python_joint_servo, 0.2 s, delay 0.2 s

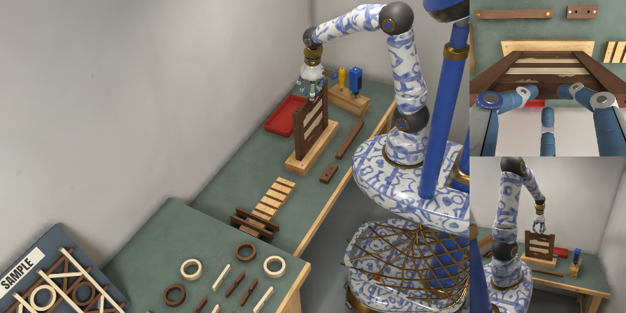R joints 13 9 5 113 -1 54 -67, 455 -56 302, 7 -1 -100, 50 86 3, 30, tips 0 -23 146, 19 11 146, -20 12 146. Torso joints 536. Base. Camera -239 1208 1395, 49 -53 -69, -82 -55 -15
arm.servo_j([0.221, 0.153, 0.084, 1.976, -0.011, 0.939, -1.173])
arm.gripper.move(0.030)
arm.move_thumb(0.000, -0.023, 0.146)
arm.move_index(0.019, 0.011, 0.146)
arm.move_middle(-0.020, 0.012, 0.146)
torso.move(0.536)
base.move(0.000, 0.000, 0.000)

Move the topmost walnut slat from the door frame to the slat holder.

arm.servo_j([0.222, 0.190, 0.081, 2.013, -0.015, 0.866, -1.174])
arm.gripper.move(0.019)
arm.move_thumb(0.000, -0.017, 0.145)
arm.move_index(0.013, 0.007, 0.144)
arm.move_middle(-0.012, 0.007, 0.144)
